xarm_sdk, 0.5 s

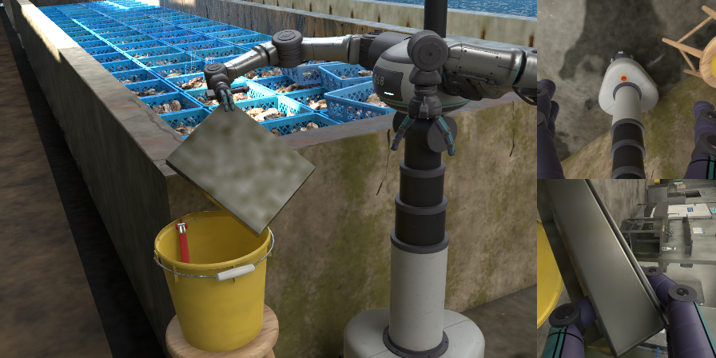R 444 -183 986, 18 95 -27, 5 27 96, 0, tips 0 -5 95, 8 5 97, -8 4 97. L 271 330 1005, 0 0 -100, 71 -71 0, 83, tips 0 50 96, 8 -49 97, -8 -49 97. Camera 915 1119 1363, -37 -85 -38, -91 42 -6
right.set_servo_cartesian([444.3, -183.3, 985.7, 106.0, 0.0, 169.4])
right.set_gripper_position(0)
right.move_thumb(0.0, -4.5, 94.7)
right.move_index(7.6, 4.5, 97.3)
right.move_middle(-7.6, 4.5, 97.0)
left.set_servo_cartesian([270.8, 330.0, 1004.5, 179.9, 0.0, 44.9])
left.set_gripper_position(850)
left.move_thumb(0.0, 50.0, 96.0)
left.move_index(7.6, -49.3, 96.7)
left.move_middle(-7.6, -49.3, 96.7)

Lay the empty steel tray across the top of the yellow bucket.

right.set_servo_cartesian([354.3, -205.1, 1039.3, 119.8, 0.4, 185.4])
right.move_thumb(0.0, 18.3, 79.3)
right.move_index(7.6, -23.5, 74.6)
right.move_middle(-7.6, -22.0, 75.1)
left.set_servo_cartesian([270.6, 330.2, 1004.5, 179.9, 0.0, 44.9])
